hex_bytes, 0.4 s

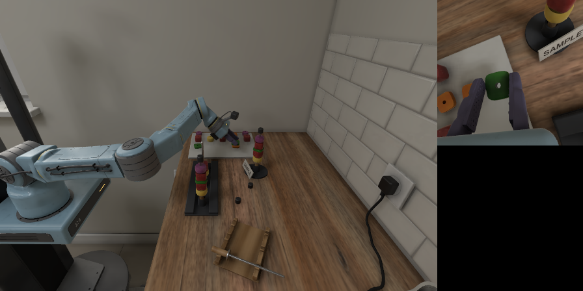R 67 423 760, 74 67 -12, -15 0 -99, 32. Camera 503, 0 50 87, 100 -1 0

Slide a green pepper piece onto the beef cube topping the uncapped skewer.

901ADA4F08697F57A6A16
